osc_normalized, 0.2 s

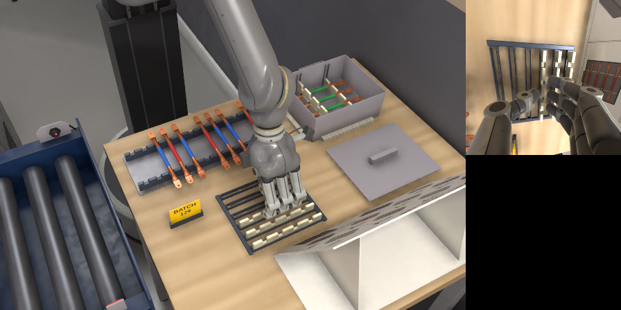R 736 0 888, 21 0 -98, 98 -3 21, 13, tips 0 -19 175, 30 17 178, 0 17 178, -30 17 178. Base. Camera 1222 -352 1714, -58 30 -75, 47 88 -1

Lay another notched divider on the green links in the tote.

[-0.002, -0.002, -0.063, 0.000, 0.000, 0.000, 0.83, 0.000, 0.000, 0.000, 0.000, 0.000, 0.000, 0.000, 0.000, 0.000, 0.000, 0.000, 0.000, 0.000, 0.000, 0.000]
